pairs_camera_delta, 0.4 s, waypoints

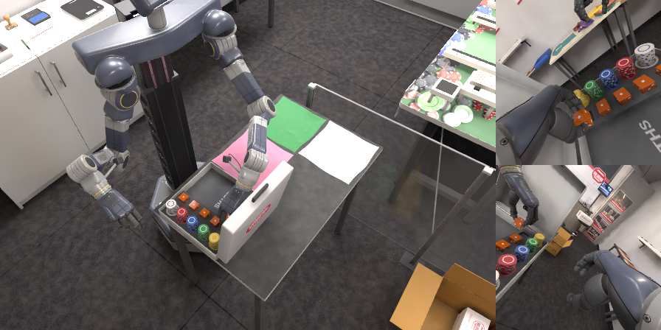R -373 188 1248, 22 71 67, 73 34 -59, 45, tips 15 16 125, 24 77 126, 7 77 126, -10 40 66, -21 39 59. L -68 183 1356, -7 68 73, 60 -55 58, 25, tips 15 -26 124, 24 -66 126, 7 -67 125, -10 -42 56, -22 -42 51. Base. Camera 1284, -2 -60 -80

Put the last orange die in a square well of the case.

R: position x=+0 y=+0 z=+0 grip=+1 thumb thumb_x=+0 thumb_y=+0 thumb_z=+0 index index_x=+0 index_y=+0 index_z=+0 middle middle_x=+0 middle_y=+0 middle_z=+0 ring ring_x=+0 ring_y=+0 ring_z=+0 little little_x=+0 little_y=+0 little_z=+0 | L: position x=-8 y=+36 z=+7 rotation rx=-0.5 ry=+0.3 rz=-0.2 grip=-15 thumb thumb_x=+2 thumb_y=-15 thumb_z=-4 index index_x=-1 index_y=+9 index_z=-2 middle middle_x=+0 middle_y=+7 middle_z=-2 ring ring_x=-1 ring_y=-1 ring_z=+0 little little_x=+0 little_y=+0 little_z=+0 | base forward=+0 left=+0 turn_left=+0.0
